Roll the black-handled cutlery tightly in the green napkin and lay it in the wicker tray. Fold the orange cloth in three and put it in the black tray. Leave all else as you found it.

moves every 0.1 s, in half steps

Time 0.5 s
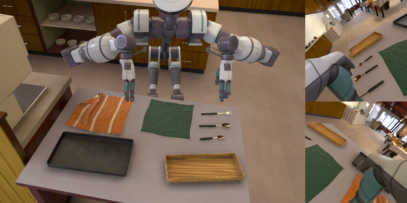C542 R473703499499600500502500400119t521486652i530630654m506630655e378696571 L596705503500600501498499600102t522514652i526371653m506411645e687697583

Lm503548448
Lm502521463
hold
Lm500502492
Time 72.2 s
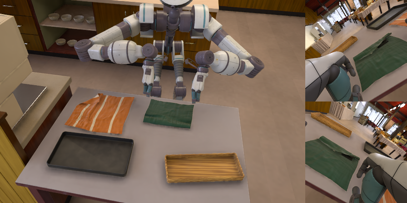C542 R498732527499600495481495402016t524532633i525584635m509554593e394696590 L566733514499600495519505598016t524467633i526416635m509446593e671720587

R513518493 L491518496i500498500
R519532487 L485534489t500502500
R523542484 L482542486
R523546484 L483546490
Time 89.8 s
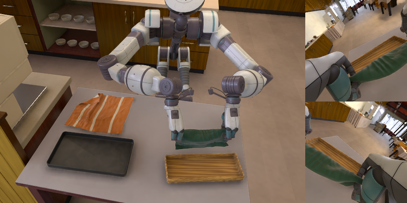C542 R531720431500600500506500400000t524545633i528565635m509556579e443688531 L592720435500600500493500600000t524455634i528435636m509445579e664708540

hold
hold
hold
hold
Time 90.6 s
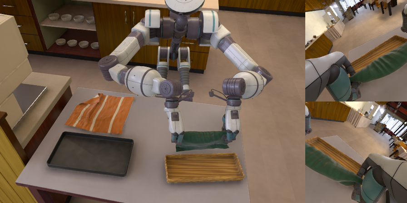C542 R531721428500600500506500400000t524545633i528565635m509556579e444689530 L592722432500600501493499600000t524455634i528435636m509445579e663708539

R499536457 L507534453500502500500
R500540451500502500500 L507538447
R500538452 L507538447
R501534454 L504534450
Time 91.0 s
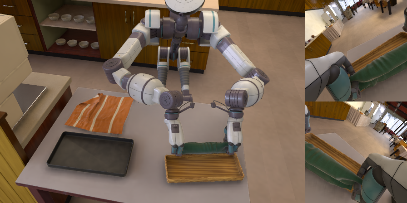C542 R531730418500600501506501400000t524545633i528565635m509556579e450691527 L594730421500600501494499600000t524455634i528435636m509445579e658710536

R503532454 L504532451
R503530454 L503530456e479500489
R502530458 L504530458e481498490
R501530465 L503528464
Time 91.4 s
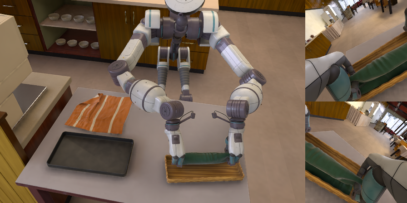C542 R531736409500600501506501400000t524545633i528565635m509556579e458693525 L594737412500600501494499600000t524455634i528435636m509445579e652710533

R501528471 L501528471
R501526479 L502526477
R502524485 L502524483
R500520490 L500518492
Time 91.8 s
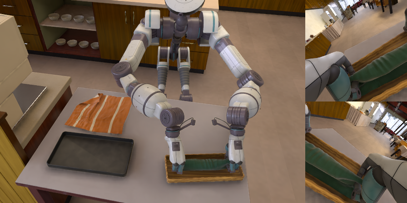C542 R532742404500600500506500400000t524545633i528565635m509556579e462695524 L594743407500600501494499600000t524455634i528435636m509445579e648711532

R499512496 L499512496498500500500
R500504500
hold
hold
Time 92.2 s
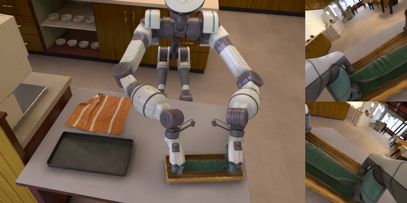C542 R532743404500600500506500400000t524545633i528565635m509556579e463696524 L594744407500600500494500600000t524455634i528435636m509445579e648712532

hold
R500502500 L502502500i502511494
R500504500t501506496i501496496m500499503 L502504500t501494496i501505496m500500503
Rt500497499i499507499m500500507 L500504500t500503498i499493498m500501508
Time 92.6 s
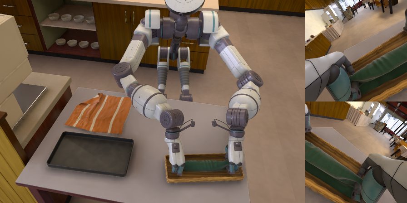C542 R532744404500600500506500400000t524545633i528566635m509555580e463696524 L595744407500600500494500600000t524455633i528434635m509445581e648712532

Rt500491500i498515500m500497510 Lt500509500i498485499m500500510
Rt500489501i498516501m500499510 Lt500510501i498484501
R500500500t500492501i499510501m499500507 Lm499500507
Lt500503500i500497500
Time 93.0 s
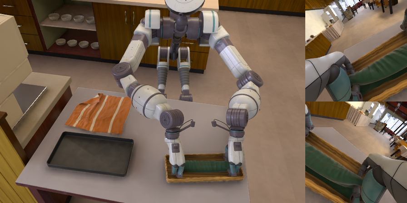C542 R532744404500600500506500400012t524536633i526582635m509554592e463696524 L594744407500600500494500600013t524465633i526418636m508445592e648712532

R500498500 L500498500m500501503
R500492500m500500501 L502492500i500501500
R498482500 L502482501
R496470501 L505470503
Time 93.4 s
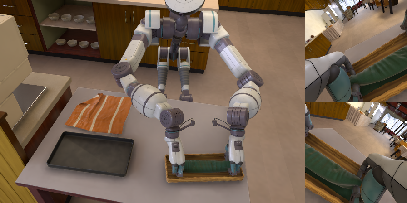C542 R531741404500600500506500400013t524535633i526582636m508554593e462695523 L595742407500600500494500600013t524465633i526419635m509446593e648711532

R495462503 L505462505
R494452508 L506452507
R492446510 L505448511
R492450508 L503450512e512474499
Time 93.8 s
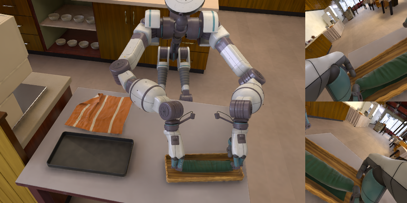C542 R530731405500600500506500400013t524535633i526582636m508554593e460691524 L596732409500600500494500600013t524465633i526419635m509446593e650708532

R494464508 L502462510
R499482504 L503480503
R500494500
hold
